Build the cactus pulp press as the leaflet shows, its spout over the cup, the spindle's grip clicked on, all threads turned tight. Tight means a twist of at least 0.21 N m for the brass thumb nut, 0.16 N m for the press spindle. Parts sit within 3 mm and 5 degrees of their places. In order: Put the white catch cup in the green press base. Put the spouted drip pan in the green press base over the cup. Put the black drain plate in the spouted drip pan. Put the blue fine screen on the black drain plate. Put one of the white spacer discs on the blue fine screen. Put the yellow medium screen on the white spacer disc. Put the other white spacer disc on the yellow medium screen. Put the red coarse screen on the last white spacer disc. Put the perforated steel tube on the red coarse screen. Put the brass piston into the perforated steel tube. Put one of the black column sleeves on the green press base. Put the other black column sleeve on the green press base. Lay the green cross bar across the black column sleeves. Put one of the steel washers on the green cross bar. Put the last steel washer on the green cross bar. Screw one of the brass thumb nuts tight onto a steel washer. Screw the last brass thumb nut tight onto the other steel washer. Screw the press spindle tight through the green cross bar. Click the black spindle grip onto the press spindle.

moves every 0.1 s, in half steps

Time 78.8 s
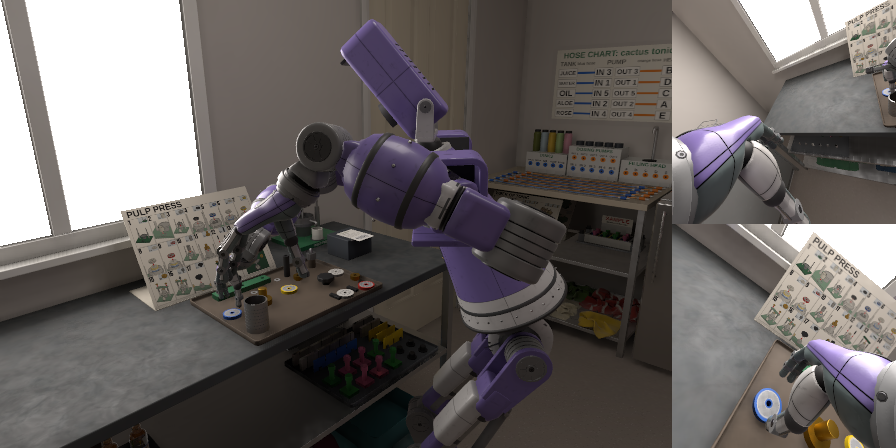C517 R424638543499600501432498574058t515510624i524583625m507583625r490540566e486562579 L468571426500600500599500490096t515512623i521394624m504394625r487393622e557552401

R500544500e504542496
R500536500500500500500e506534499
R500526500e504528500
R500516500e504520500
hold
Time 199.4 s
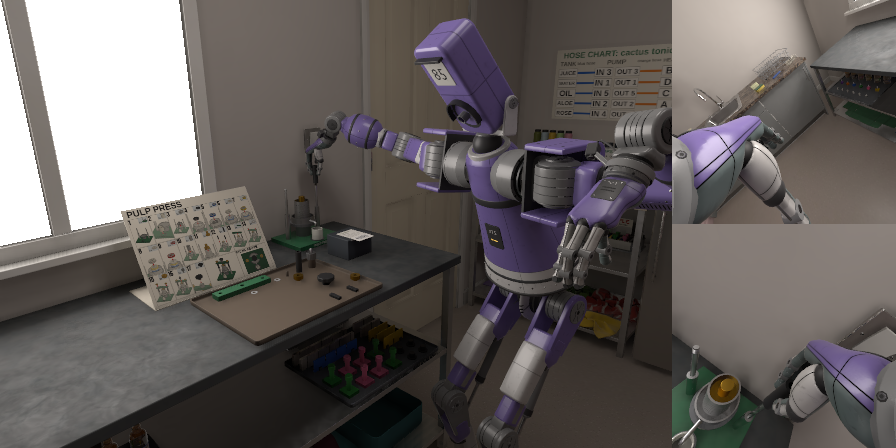C517 R476586716500600500426500568011t514532624i524560626m506557625r490543556e560559671 L591571420500600500584500555096t515512623i521394624m504394625r487393622e676553455

hold
hold
hold
R500518500
R500536500
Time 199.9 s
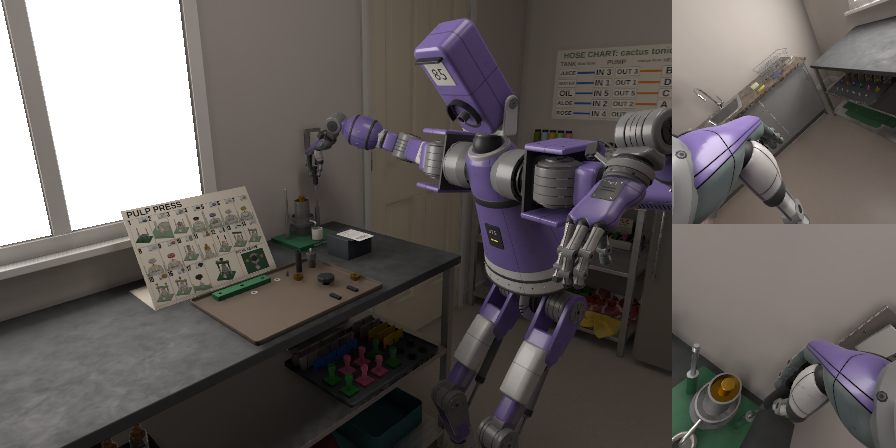C517 R476588716500600500426500568011t514532624i524560626m506557625r490543556e560559671 L591571420500600500584500555096t515512623i521394624m504394625r487393622e676553455

R500550500
R500556500
R500562500
R500562500e508520501
R500552500
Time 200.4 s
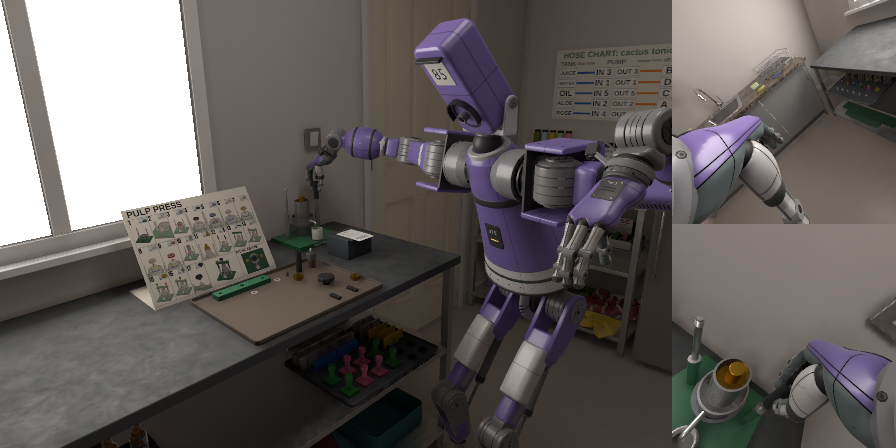C517 R476603716500600500426500568011t514532624i524560626m506557625r490543556e563563671 L591570420500600500584500555096t515512623i521394624m504394625r487393622e676552455

R500538500
R502528500
R500516500
R500508500
hold
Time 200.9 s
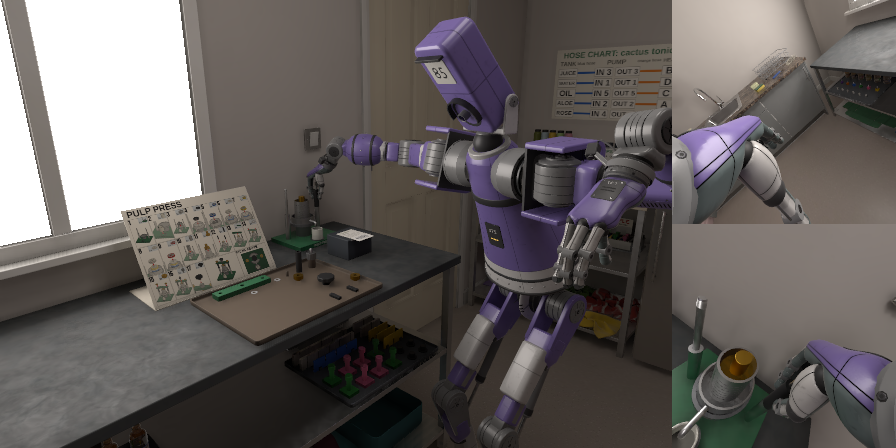C517 R476610716500600500426500568011t514532624i524559625m506557625r490543556e563564671 L591571420500600500584500555096t515512623i521394624m504394625r487393622e676552456

hold
Rt501505499i499497499m500498500
Rt500501500i500499500m500499500
Rt500499500i500501500m500501500
Rt500499500i500502500m500502500
Rt500498500i500503500m500503500
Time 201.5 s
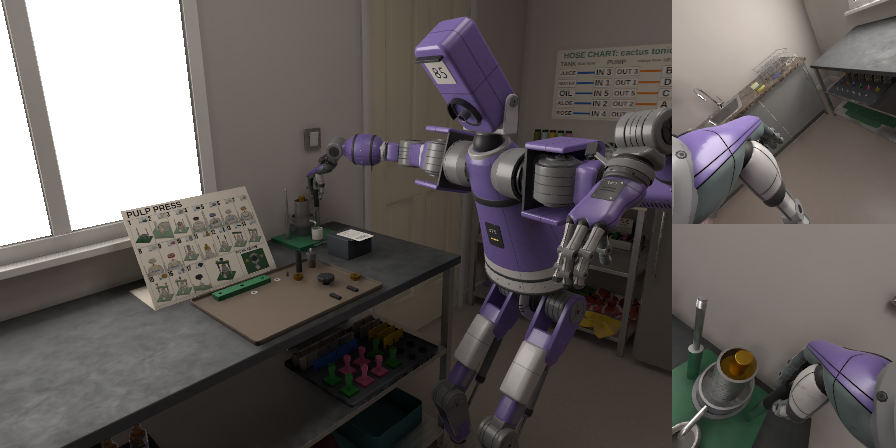C517 R476610716500600500426500568015t514530625i524561626m506558626r490543556e563564671 L591571420500600500584500555096t515512623i521394624m504394625r487393622e676552456

Rt500497500i500503500m500503500
Rt501494500i500506500m500509500r500499504
Rt501496500r500498506
Rt501498500r500498508
hold
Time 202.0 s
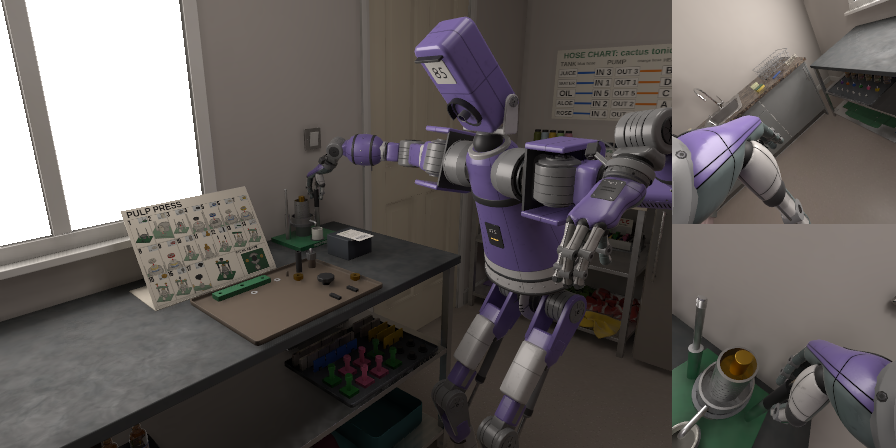C517 R476610716500600500426500568027t515525625i524567626m506568626r490541561e563564671 L591571420500600500584500555096t515512623i521394624m504394625r487393622e676552456

Rr500499504
hold
R500488500
R500468500r500500501
R500446498
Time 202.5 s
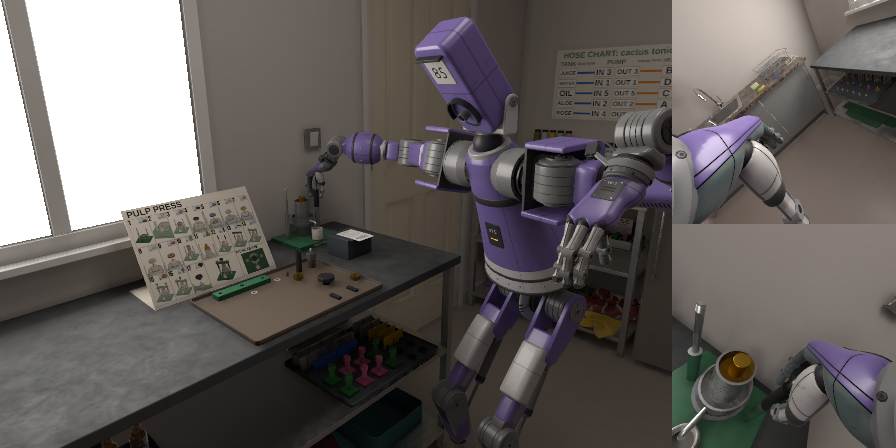C517 R476607716500600500426500568028t515525625i524568626m506568626r490540565e563563671 L591571420500600500584500555096t515512623i521394624m504394625r487393622e676552456

R500434498
R498432480
R493436452500502500500e502494500
R490460425t500497500i500504500m500503500
R488494407500502500500
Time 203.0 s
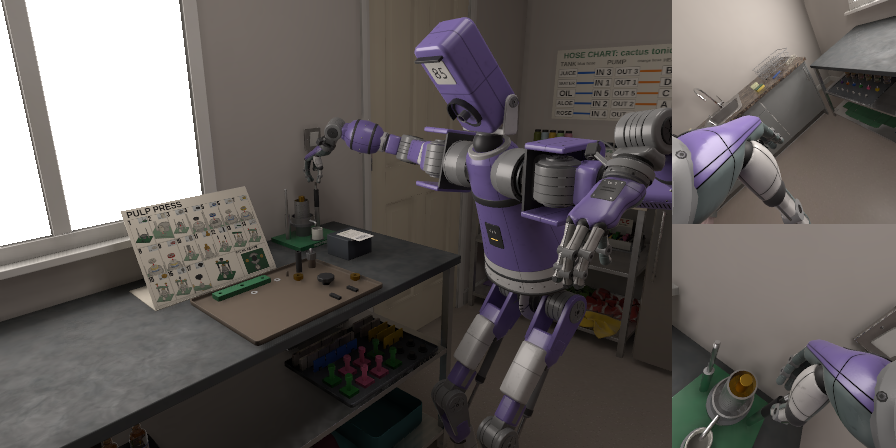C517 R474591706499600500427499568029t515525625i524568626m506569626r490540566e563561671 L591571420500600500584500555096t515512623i521394624m504394625r487393622e676552456

R488522399
R487532395498502500500
R487534395498504498500e492506499
R487532395
R487530397500502500500
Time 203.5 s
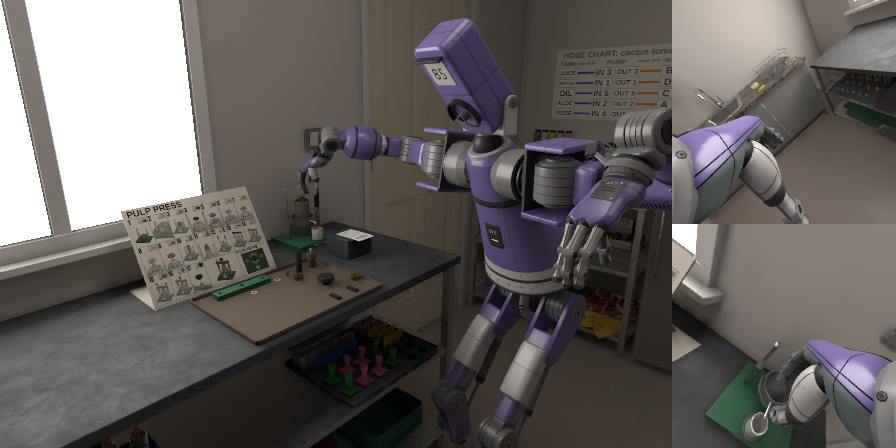C517 R471598679500600500429500570034t515522625i524572626m506571626r490540566e564561671 L591571420500600500584500555096t515512623i521394624m504394625r487393622e676553455

R487532395500502500500
R487532393498502500500
R485532395498502498500
R485532397498504498500
R487532397
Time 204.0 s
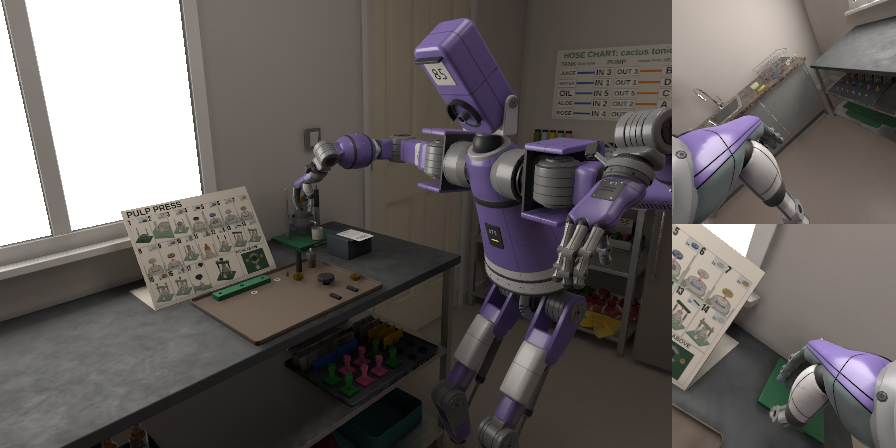C517 R468607651500600500431500572034t515522625i524572626m506571626r490540566e552559669 L591570420500600500584500555096t515512623i521394624m504394625r487393622e676553455

R487532395500502500500
R487530395500502500500
R488530403
R488532407500502500500
R490534425
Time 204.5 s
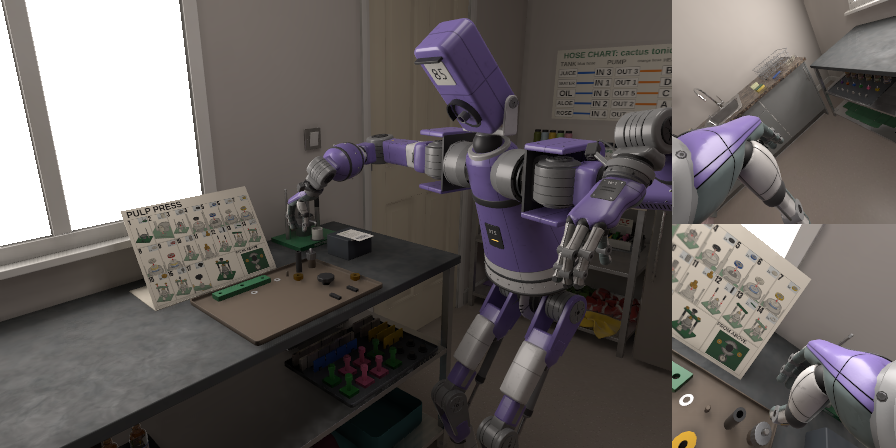C517 R465614627500600500432500573034t515522625i524572626m506571626r490540566e533558661 L591571420500600500584500555096t515512623i521394624m504394625r487393622e676553455

R493538450
R497536474
R499528490
R500516496498500500500
hold
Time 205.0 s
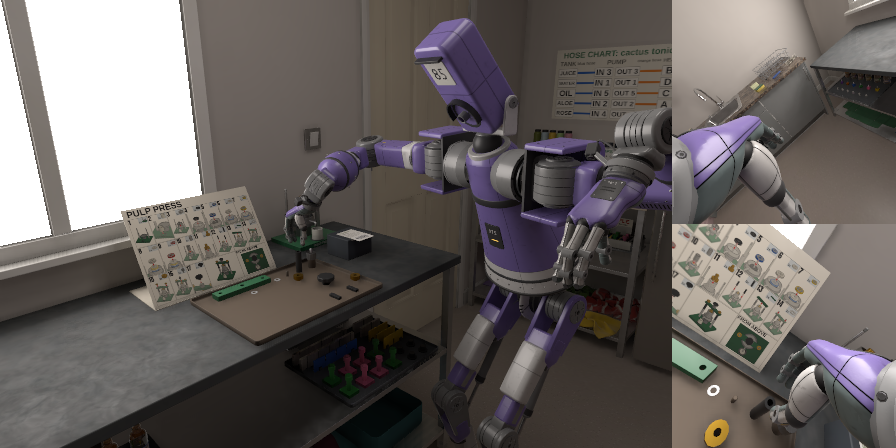C517 R464623617500600500432500574034t515522625i524572626m506571626r490540566e527559657 L591571420500600500584500555096t515512623i521394624m504394625r487393622e676553455

R500502500
hold
hold
hold
R502518502
R502536502
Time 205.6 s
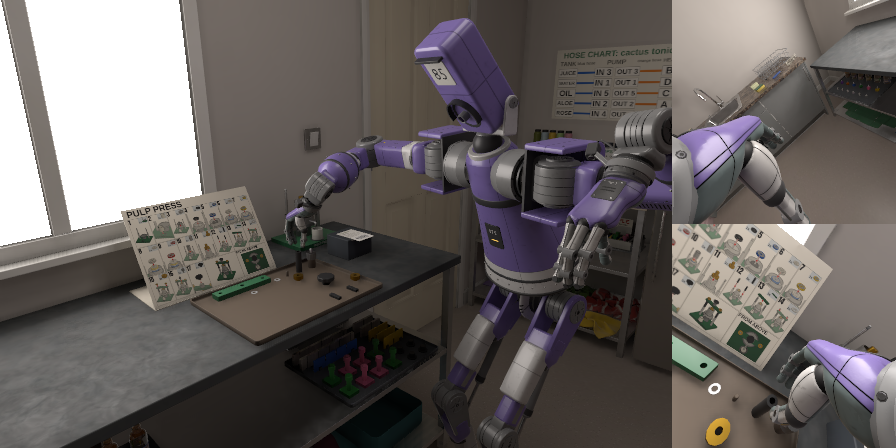C517 R464626618500600500432500574034t515522625i524572626m506571626r490540566e527559657 L591571420500600500584500555096t515512623i521394624m504394625r487393622e676553455

R500550502
R500554500
R500548498
R500536500
R500524502
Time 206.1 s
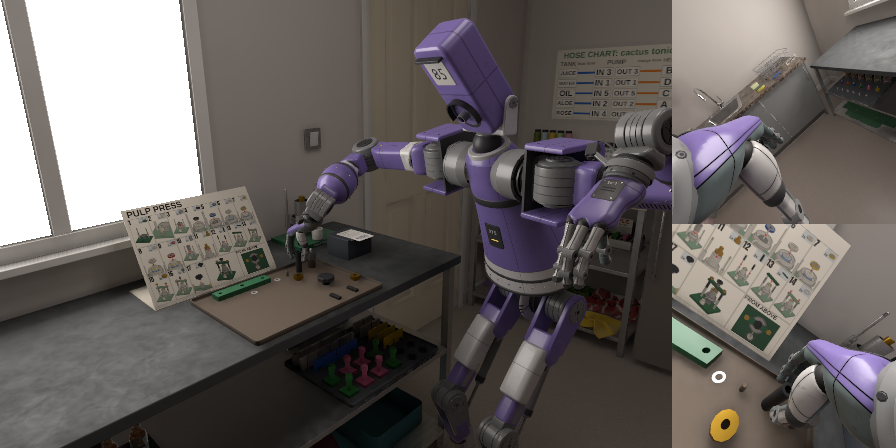C517 R464637618500600500433500574034t515522625i524572626m506571626r490540566e524562655 L591571420500600500584500555096t515512623i521394624m504394625r487393622e676553455

R500516500500500500500
R500510498
hold
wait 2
Rt500507500i500494500m500494500
hold
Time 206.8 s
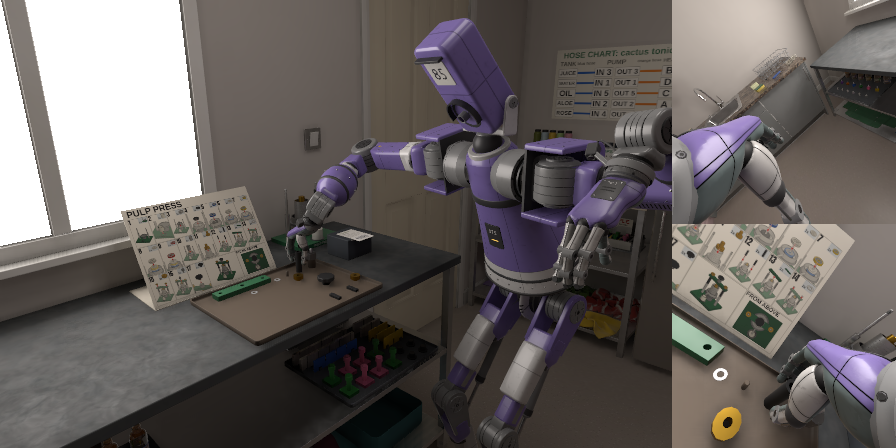C517 R464639617500600500433500574032t515523625i524571626m506570626r490540566e524562654 L591571420500600500584500555096t515512623i521394624m504394625r487393622e676553455

Ri500494500m500494500
Rt500505500i500494500m500494500
Rt500505500i500494500m500494500
Ri500494500m500494500
Rt500505500i500493500m500494500
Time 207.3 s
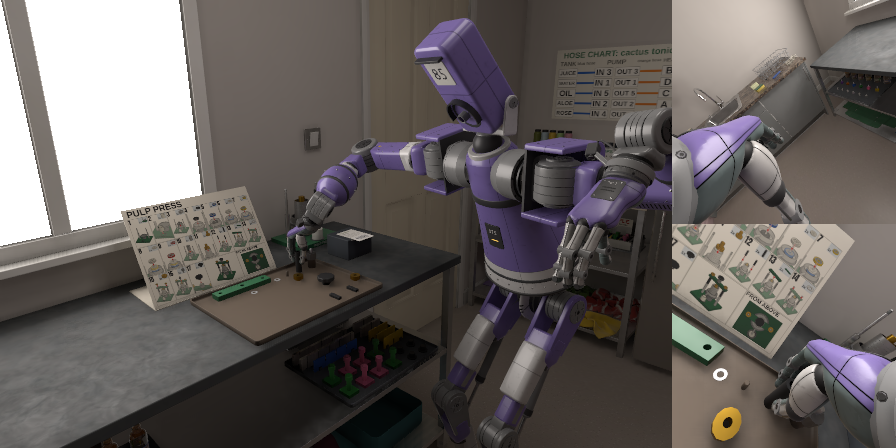C517 R464639617500600500433500574015t515531625i524561626m506561626r490540566e524562654 L591571420500600500584500555096t515512623i521394624m504394625r487393622e676553455

Rt500503499i500498499m500498499
Rt501508497i499497498m500497498r500500499
Rt501513496i499496498m499496497r500500497
hold
Rt501511497i499494498r500500497
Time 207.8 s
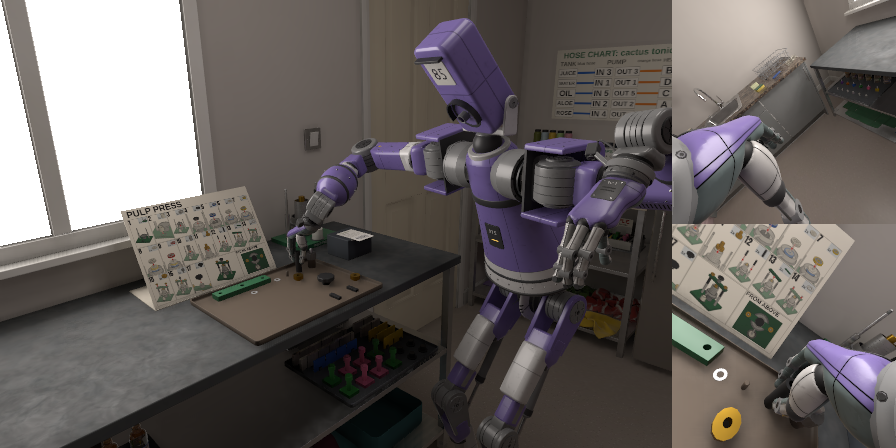C517 R464639618500600500433500574012t515533624i524561626m506559625r490540564e524562654 L591571420500600500584500555096t515512623i521394624m504394625r487393622e676553455

Rt501508498r500500497
Rt501506498m500497499
Ri499495498r500500497
R500490500i499495499r500501497
R500474500t500508498
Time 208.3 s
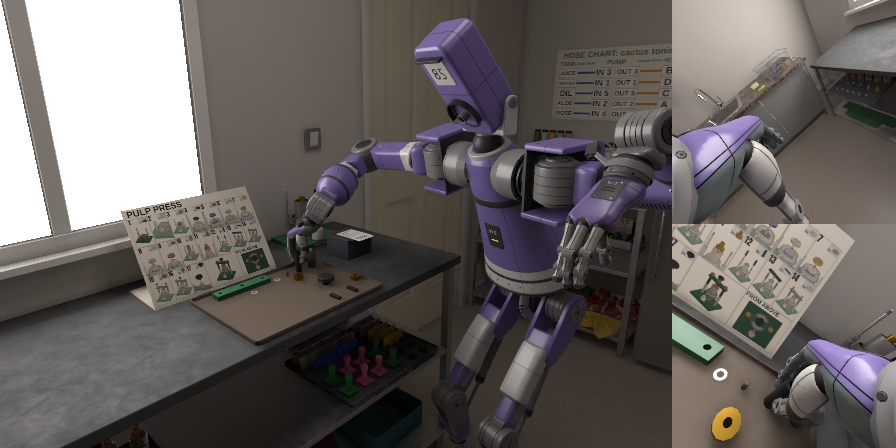C517 R464638618500600500433500574012t515532624i524560625m506559625r490540559e524562655 L591571420500600500584500555096t515512623i521394624m504394625r487393622e676553455

R500460500
R500452500r500501499
R500446502
R500446500
R500456500
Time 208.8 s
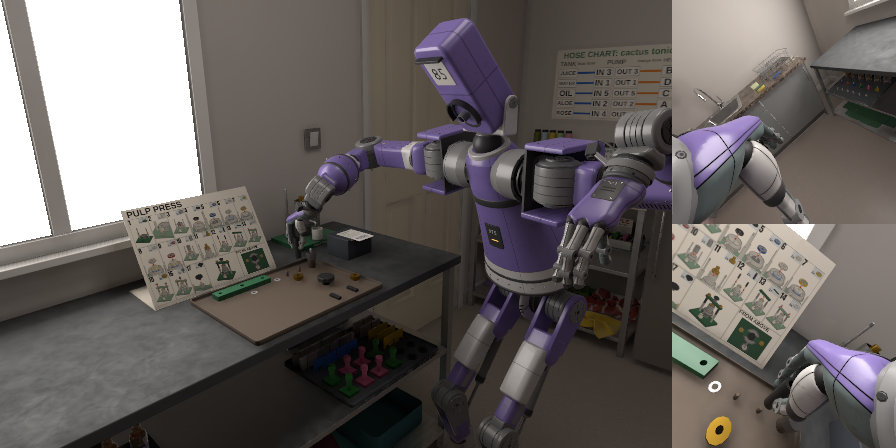C517 R464626618500600500432500574012t515533624i524560626m506559625r490542558e527560657 L591571420500600500584500555096t515512623i521394624m504394625r487393622e676553455

R500470500
R500484500
hold
hold
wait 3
R497492510
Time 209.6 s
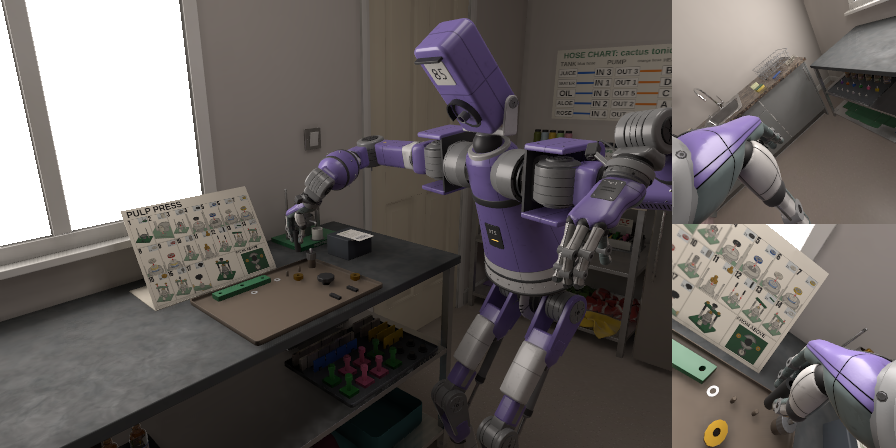C517 R464621618500600500433500574012t515533624i524560626m506559625r490542558e527559657 L591571420500600500584500555096t515512623i521394624m504394625r487393622e676553455

R495484525
R491470547500498500500
R487460566
R484450578500498500500
R483444588
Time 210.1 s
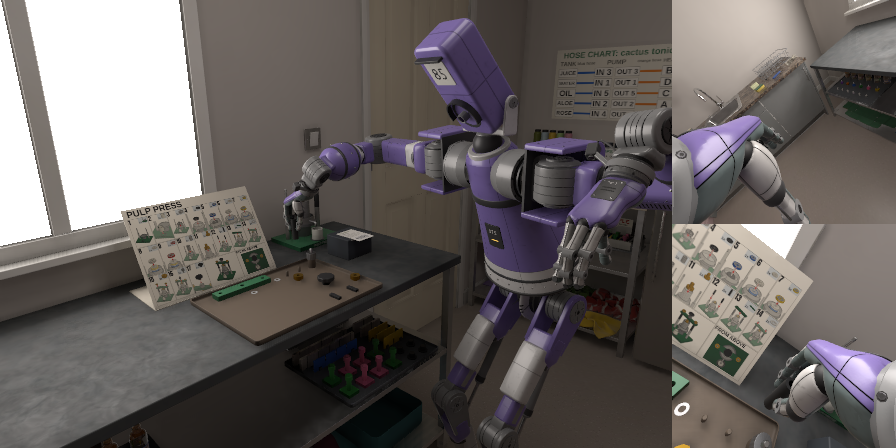C517 R461613631500600500432500573012t515533624i524560626m506559625r490542558e535557662 L591571420500600500584500555096t515512623i521394624m504394625r487393622e676553455

R481442592500496500500e540500522
R481442590t501508498i498494498m501498499r500501500e532506517
R479442593502496500500r500501499
R481444590
R481444590500498502500
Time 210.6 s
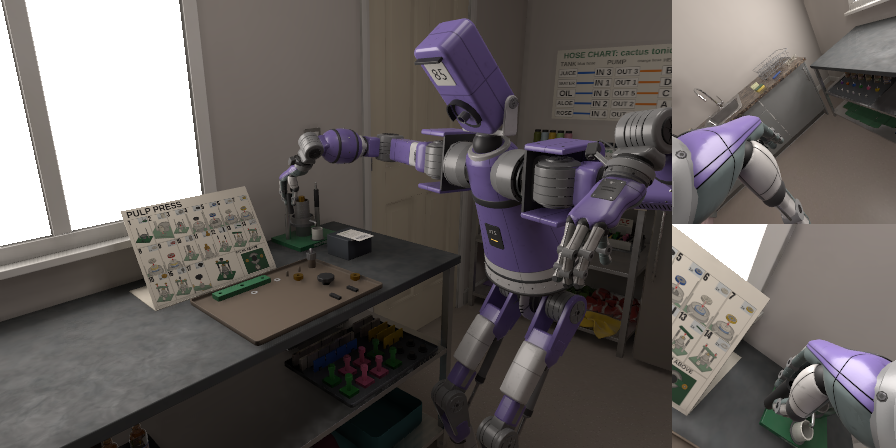C517 R456598655501600500429500571012t515532624i523560626m507559625r490543557e543557666 L591570420500600500584500555096t515512623i521394624m504394625r487393622e676553455

R481440592500498502500
R481442592502496500500t501510498
R481442590502496500500t501511497i499493498m499497499r500500499
R481446584
R484456574500498502500
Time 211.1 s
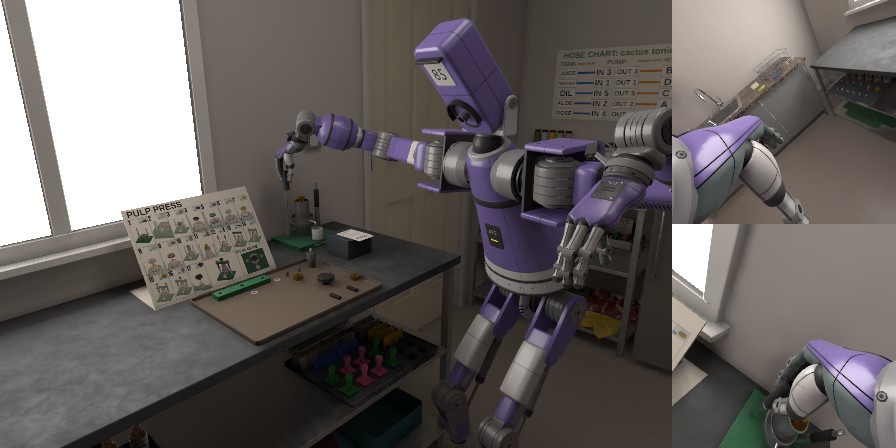C517 R451582680501600500428501569012t514533624i524561626m506559625r490543556e541556665 L591571420500600500584500555096t515512623i521394624m504394625r487393622e676553455

R488480560
R491500545502498500500
R493514525
R497516508
R500512502
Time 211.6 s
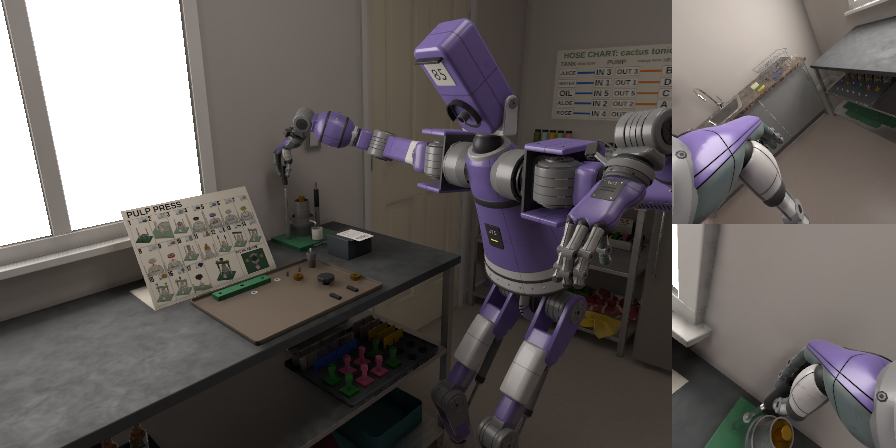C517 R448582690501600500427501568012t514533624i524561626m506559625r490543556e538556664 L591571420500600500584500555096t515512623i521394624m504394625r487393622e676553455

hold
hold
hold
hold
R500506500
R498514500500500502500
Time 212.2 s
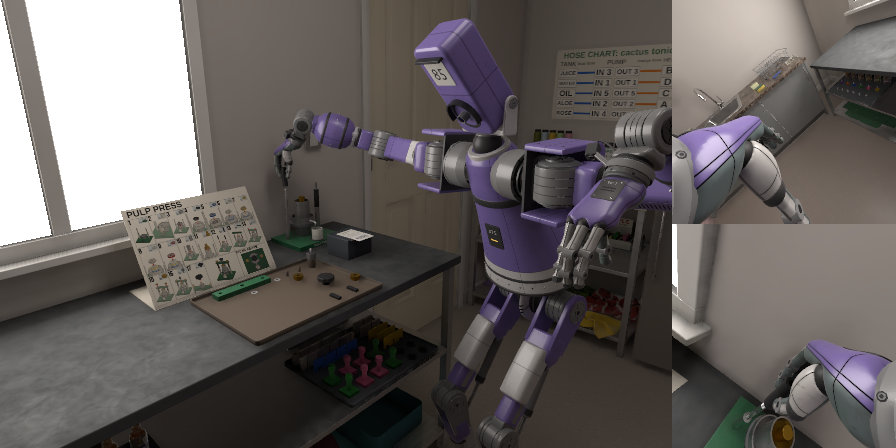C517 R449583690500600500427500568012t514533624i524561626m506559625r490543556e538556664 L591571420500600500584500555096t515512623i521394624m504394625r487393622e676553455

R498518500
R500516500
R500512500
R500510500
R500506500
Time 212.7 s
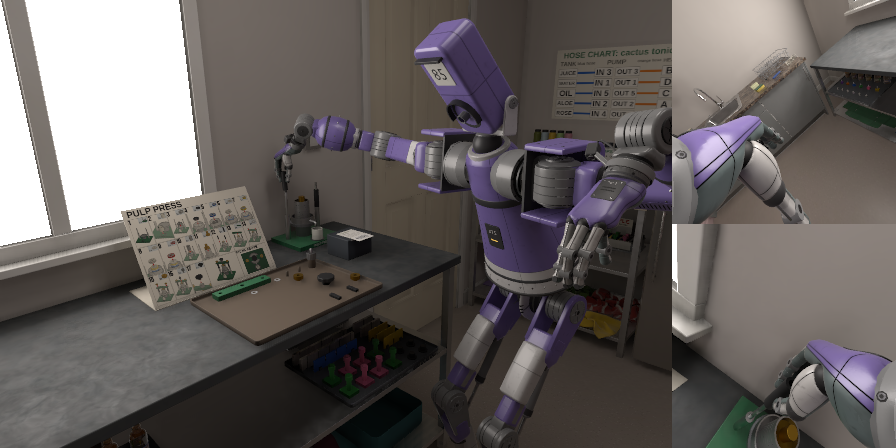C517 R448586690500600500427500568012t514533624i524561626m506559625r490543556e540556664 L591571420500600500584500555096t515512623i521394624m504394625r487393622e676553455

R500502500
hold
hold
R500518500
R502536500t502509497i499492497
R502550500e509510505 Le500498500
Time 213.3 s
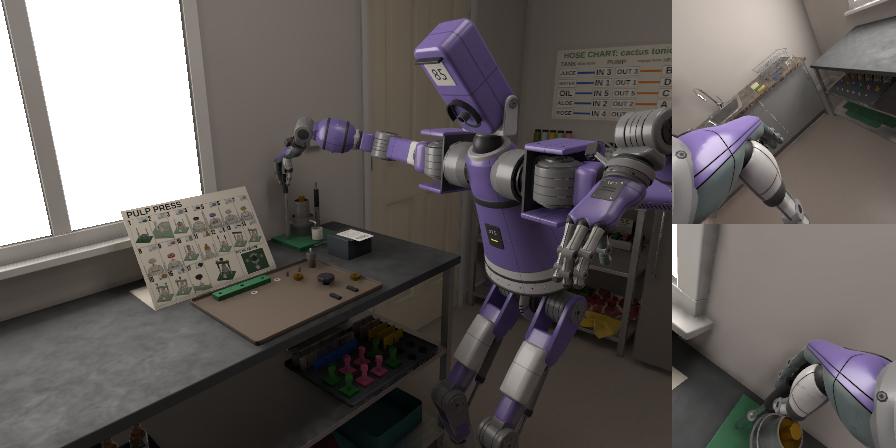C517 R448590690500600500427500568012t514533624i524561626m506559625r490543556e541556665 L591571420500600500584500555096t515512623i521394624m504394625r487393622e676553455

R500558500
R498560500
R500562500
R500552500
R500540498
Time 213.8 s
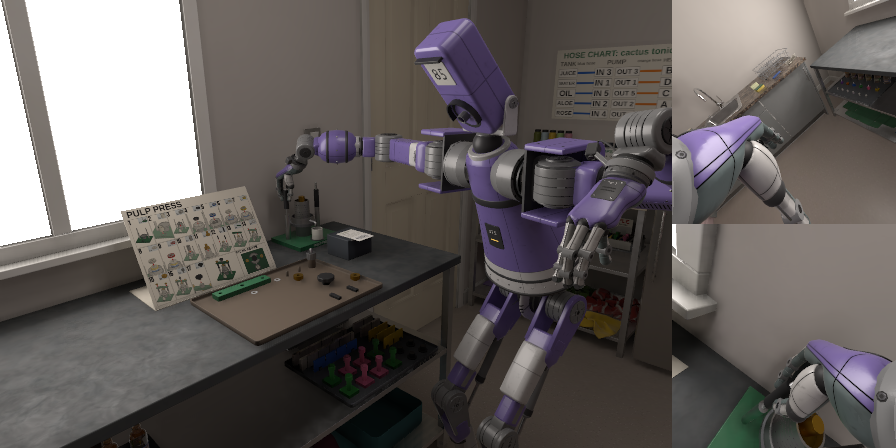C517 R448606690500600500427500568012t514532624i524560625m506559625r490543556e542558666 L591571420500600500584500555096t515512623i521394624m504394625r487393622e676553455

R500528498
R500516500
R500508500
hold
hold
Rt501508498i499495498m500498499
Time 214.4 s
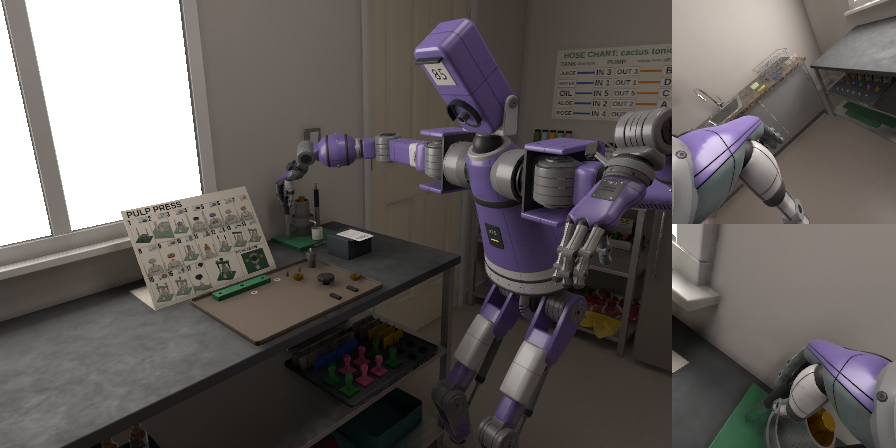C517 R449610690500600500427500568012t514532624i524560625m506559625r490543556e542558666 L591571420500600500584500555096t515512623i521394624m504394625r487393622e676553456

Rt500503500i500498500m500499500
Rt500499500i500501500m500501500
Rt500499500i500501500m500502500
Rt500498500i500502500m500502500
Rt500498500i500502500m500503500
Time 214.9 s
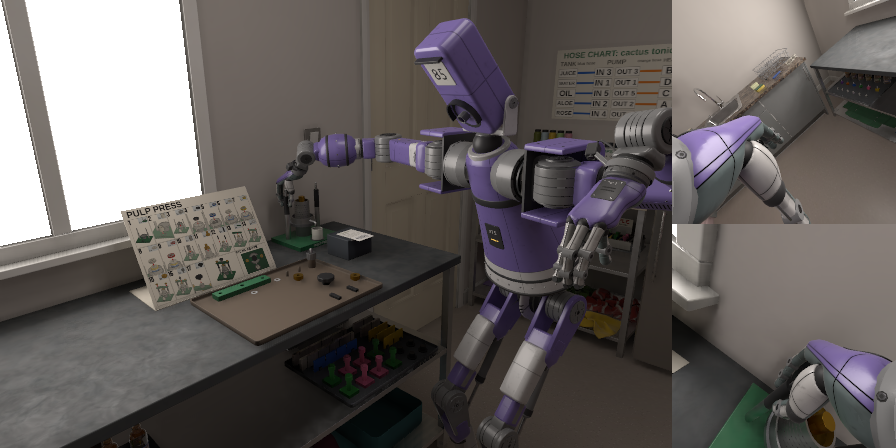C517 R449610690500600500427500568016t514530625i524562626m506561625r490543556e542558666 L591571420500600500584500555096t515512623i521394624m504394625r487393622e676553455

Rt501495500i500506500m500507500r500499502
Rr500499505
Rr500499505
Rr500499506
R500496500r500499505
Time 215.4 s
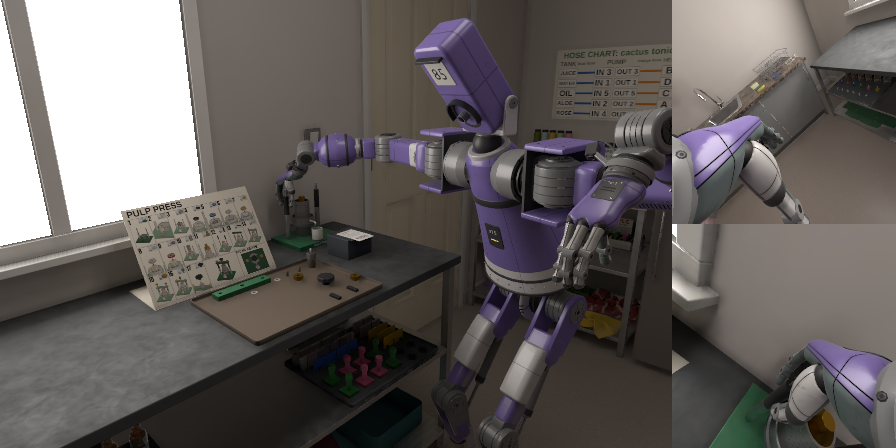C517 R449610690500600500427500568027t515526624i524567626m506567625r490541562e542558666 L591571420500600500584500555096t515512623i521394624m504394625r487393622e676553456

R500478500r500499504
R500456500r500499503
R500438498i499500500
R497430492r500500501
R493424471
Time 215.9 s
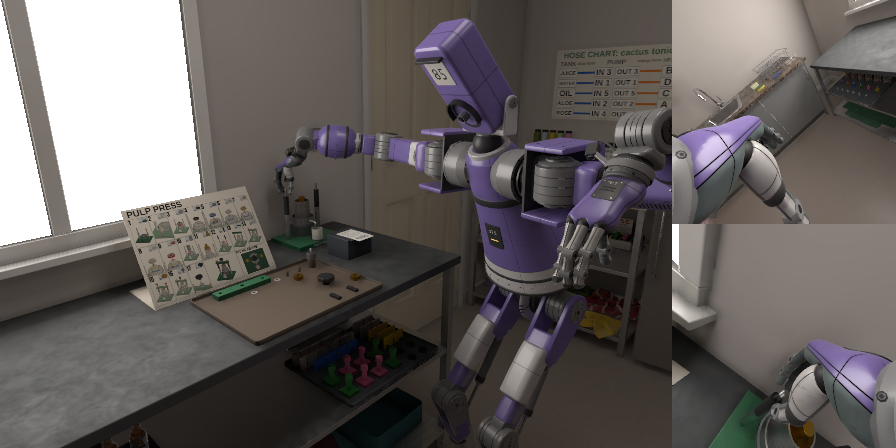C517 R448595688499600500427500568027t515525624i523567626m506568625r490540566e542557665 L591570420500600500584500555096t515512623i521394624m504394625r487393622e676553455

R488430445t500498500i500503500m500503500
R481456417500502498500t500492500i500508500m500508500
R475480398i500508500m500508500
R475502392i500506500
R477514394500502500500
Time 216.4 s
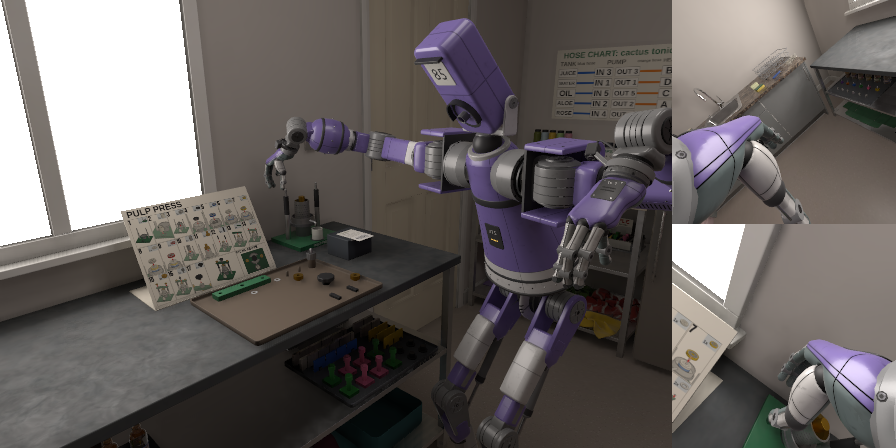C517 R443588665500600500427500569043t515518624i523576626m506576625r490540566e535556662 L591571420500600500584500555096t515512623i521394624m504394625r487393622e676553455

R477524394
R477532396500502500500
R478540400
R478548400
R478552402498502500500e452502465
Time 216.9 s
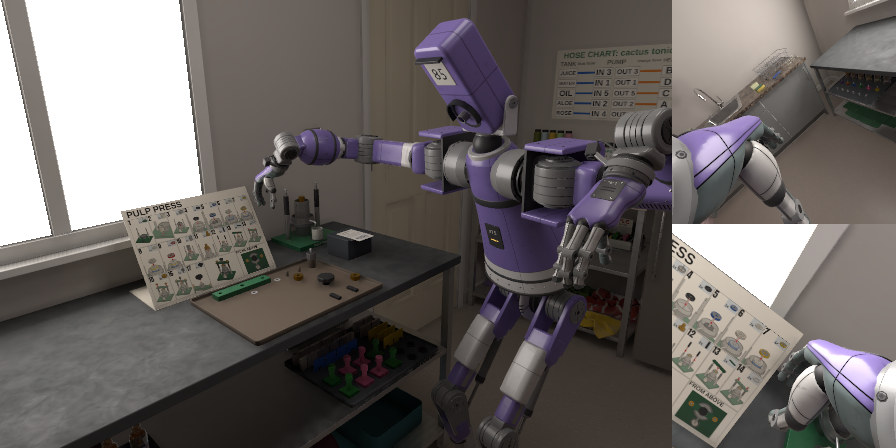C517 R437598637500600500428500570043t515518624i524576626m506576626r490540566e524557655 L591571420500600500584500555096t515512623i521394624m504394625r487393622e676553455

R480552406e451498459
R478548406500502500500e451502453
R480552408e452514449
R480554406e452516443
R480554402
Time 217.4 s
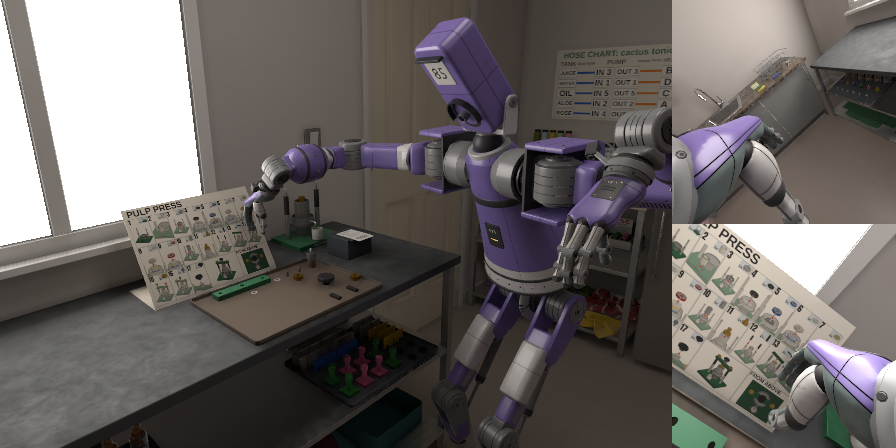C517 R432612612500600500430500571043t515518624i524576626m506576626r490540566e511559642 L591570420500600500584500555096t515512623i521394624m504394625r487393622e676552456

R478550406500502500500
R478550406
R481548410
R483546417
R487536435498502502500
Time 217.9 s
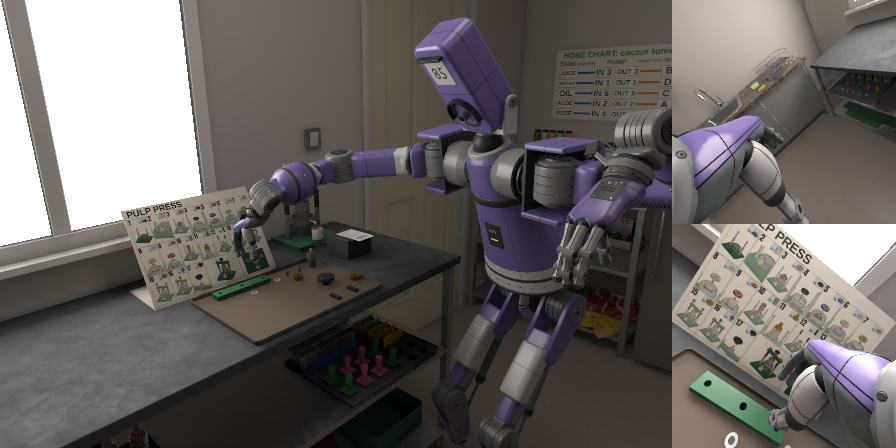C517 R427625589500600500430500572043t515518624i524576626m506576625r490540566e501565623 L591571420500600500584500555096t515512623i521394624m504394625r487393622e676552456

R488528447
R492518465
R494510479500500500500
R497506490
hold
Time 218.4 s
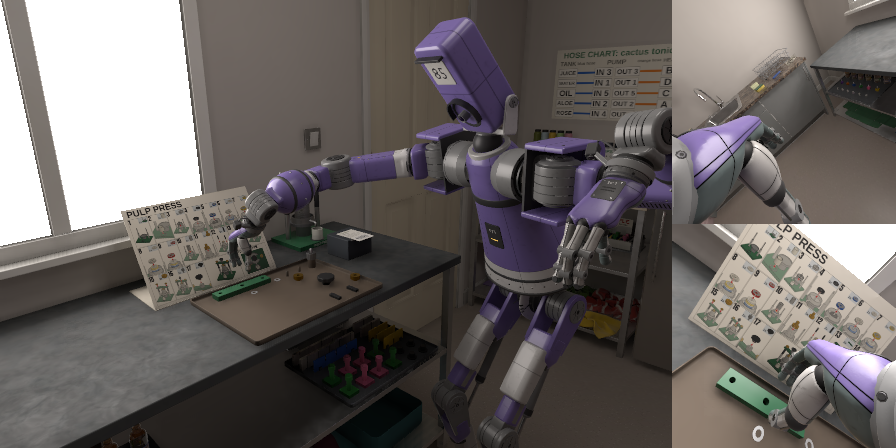C517 R425629582500600500431500572043t515518624i524576626m506576625r490540566e498568614 L591571420500600500584500555096t515512623i521394624m504394625r487393622e676552456

hold
hold
hold
R493510509504500504500e498498496
R486524518511500509500
R480534522513500513500
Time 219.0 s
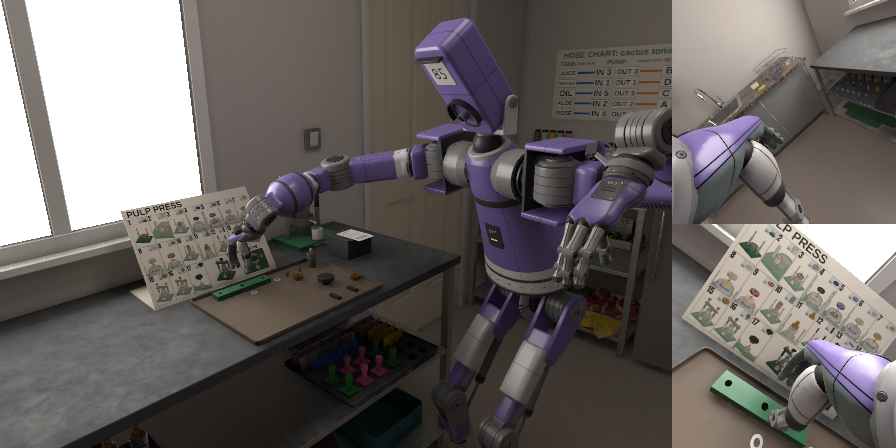C517 R423632584496600505431494572043t515518624i524576626m506576625r490540566e498568613 L591571420500600500584500555096t515512623i521394624m504394625r487393622e676552456

R478540524514500515500
R480538522513500513500
R484532518511500511500
R491526511507500507500
R496520504
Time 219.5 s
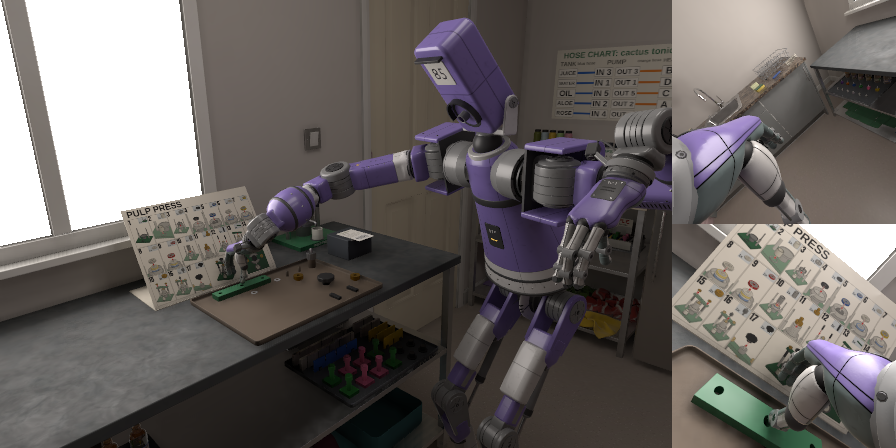C517 R418640589487598514432481571043t515518624i524576626m506576625r490540566e498573610 L591571420500600500584500555096t515512623i521394624m504394625r487393622e676552456

R500518502
R500514500
R504512496
R507512493
R511512491t502497501
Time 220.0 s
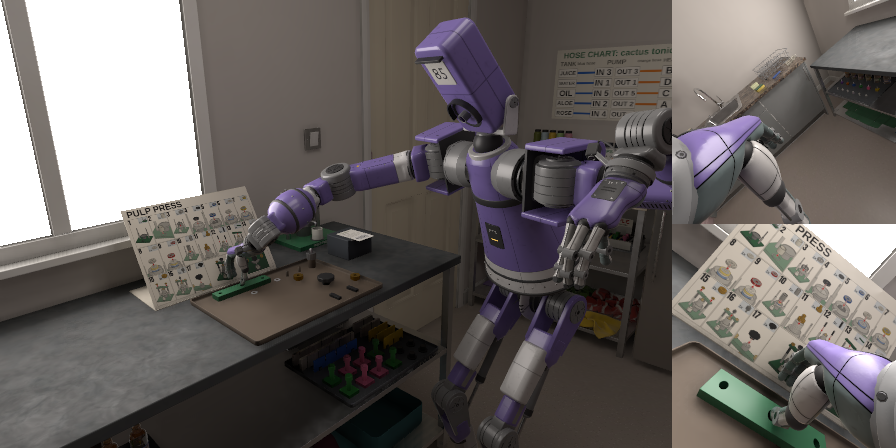C517 R419642588487598513432481571038t514523624i524576626m506576625r490540566e498574609 L591571420500600500584500555096t515512623i521394624m504394625r487393622e676552456

R511510491t502494501
R511510489t502491501
R511508489t502488501
Rt501488501
Rt500485502
